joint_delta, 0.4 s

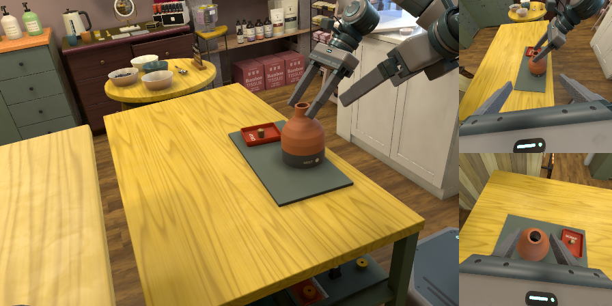R joints -38 136 42 133 65 -56 -86, 607 -254 166, 66 -1 -75, -2 -100 0, 78. L joints 78 22 -39 104 -87 89 -4, 587 -28 283, 10 -74 -67, -99 -13 0, 128. Torso joints 592. Camera 1079 499 568, -28 -82 -51, -91 39 -12

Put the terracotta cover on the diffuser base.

R580491520502610483435500 L500500500501500500501500
